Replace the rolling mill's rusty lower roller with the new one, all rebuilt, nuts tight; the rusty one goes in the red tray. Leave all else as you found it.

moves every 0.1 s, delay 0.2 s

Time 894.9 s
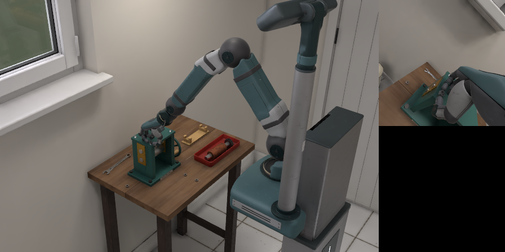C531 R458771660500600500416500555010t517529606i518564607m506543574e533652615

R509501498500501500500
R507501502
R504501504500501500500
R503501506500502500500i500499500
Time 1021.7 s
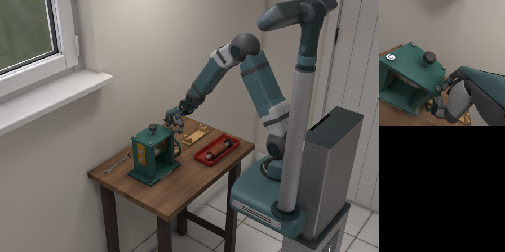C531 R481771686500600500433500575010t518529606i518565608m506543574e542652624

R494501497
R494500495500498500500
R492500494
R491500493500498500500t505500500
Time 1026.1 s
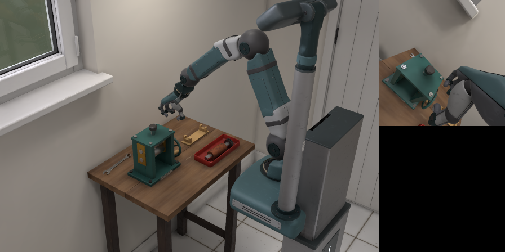C531 R481752680517599501419513558031t516515608i516579609m506543574e548645615

R506489488498485490500
R506490489498485490500
R506490489498485490500
R506490489497485491500
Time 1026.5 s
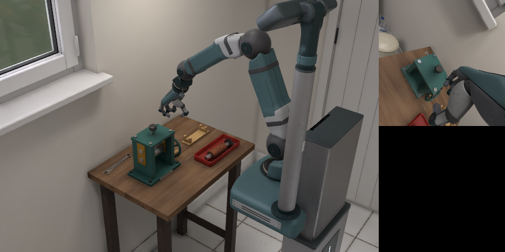C531 R484748676531595505412527539031t516515608i516579609m506543574e549644613

R506490489497485491500
R507490489497485491500
R507490489497485492500
R506491490497486492500
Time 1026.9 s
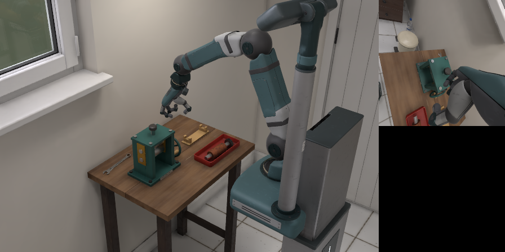C531 R488743671543590510410541517031t516515608i516579609m506543574e549644611

R505493492497489494500
R503495494498493496500
R502497497499496498500
R501499499499499499500
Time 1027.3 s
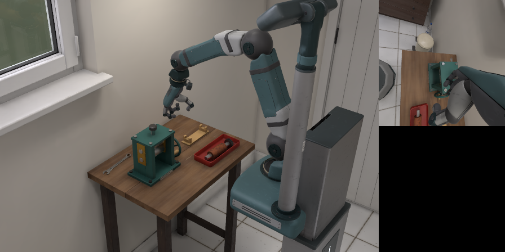C531 R491739667550585516414551497031t516515608i516579609m506543574e550643610

hold
hold
hold
hold
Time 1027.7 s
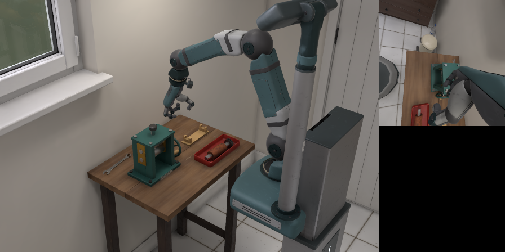C531 R491738666551585517415552493031t516515608i516579609m506543574e550643610

hold
hold
hold
hold
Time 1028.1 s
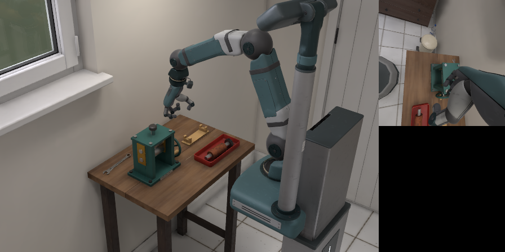C531 R491738666551584517415552493031t516515608i516579609m506543574e550643610

hold
hold
hold
hold
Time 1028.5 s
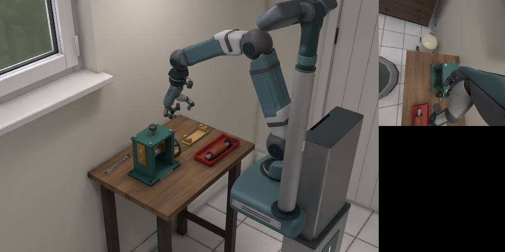C531 R491738666551584517415552493031t516515608i516579609m506543574e550643610

done
